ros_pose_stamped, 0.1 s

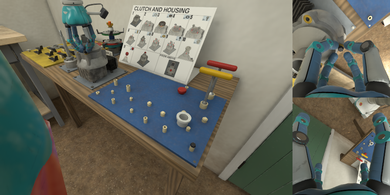R 383 -249 1301, 0 0 -100, 0 100 0, 126, tips 0 -73 123, 72 0 123, 0 72 123, -72 0 123. L 297 564 949, 0 1 -100, 15 -99 -1, 21, tips 0 16 122, 16 0 123, 0 -18 123, -16 0 123. Base. Head 47 37. Camera 135 64 1089, 54 58 -61, 73 -68 0
right_pose: {position: {x: 0.3827, y: -0.2487, z: 1.3012}, orientation: {x: 0.000, y: -1.000, z: 0.000, w: 0.001}}
right_gripper: {position: 0.1261}
right_thumb: {thumb_x: 0.0000, thumb_y: -0.0726, thumb_z: 0.1232}
right_index: {index_x: 0.0724, index_y: 0.0000, index_z: 0.1233}
right_middle: {middle_x: 0.0000, middle_y: 0.0724, middle_z: 0.1233}
right_ring: {ring_x: -0.0724, ring_y: 0.0000, ring_z: 0.1233}
left_pose: {position: {x: 0.2974, y: 0.5642, z: 0.9490}, orientation: {x: -0.997, y: -0.075, z: -0.001, w: 0.006}}
left_gripper: {position: 0.0208}
left_thumb: {thumb_x: 0.0000, thumb_y: 0.0159, thumb_z: 0.1224}
left_index: {index_x: 0.0158, index_y: 0.0000, index_z: 0.1229}
left_middle: {middle_x: 0.0000, middle_y: -0.0183, middle_z: 0.1225}
left_ring: {ring_x: -0.0156, ring_y: 0.0000, ring_z: 0.1228}
base: {forward: 0.0000, left: 0.0000, turn_left: 0.000}
head: {pan: 0.823, tilt: 0.653}

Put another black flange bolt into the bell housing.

right_pose: {position: {x: 0.3827, y: -0.2487, z: 1.3011}, orientation: {x: 0.000, y: -1.000, z: 0.000, w: 0.000}}
left_pose: {position: {x: 0.2974, y: 0.5627, z: 0.9569}, orientation: {x: -0.997, y: -0.077, z: 0.000, w: 0.005}}
left_gripper: {position: 0.0260}
left_thumb: {thumb_x: 0.0000, thumb_y: 0.0166, thumb_z: 0.1225}
left_index: {index_x: 0.0170, index_y: 0.0000, index_z: 0.1230}
left_middle: {middle_x: 0.0000, middle_y: -0.0211, middle_z: 0.1229}
left_ring: {ring_x: -0.0169, ring_y: 0.0000, ring_z: 0.1229}
base: {forward: -0.0003, left: 0.0001, turn_left: 0.000}
head: {pan: 0.822, tilt: 0.652}
